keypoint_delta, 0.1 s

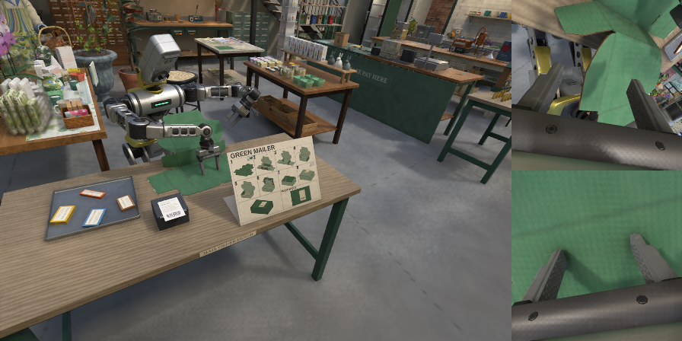R -176 789 1137, 15 97 -20, -81 0 -59, 75. L -104 636 1393, -61 74 -28, -38 -59 -71, 75. Base. Camera 806, 4 56 83, 100 -7 0

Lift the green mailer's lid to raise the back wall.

R502499488504501498486503508 L480478432527558537568518536 B500500500
